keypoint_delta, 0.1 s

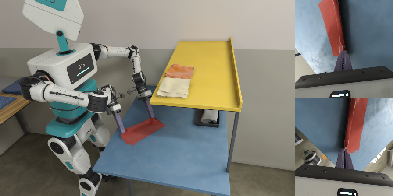R -219 810 969, 26 88 -39, 49 -47 -73, 3. L -40 802 1090, 27 88 -39, -49 47 73, 2. Base. Camera 841, -4 52 85, 100 9 0

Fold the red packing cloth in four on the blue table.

R498503503500502504505498498 L496508507503498498499502505 B500500500
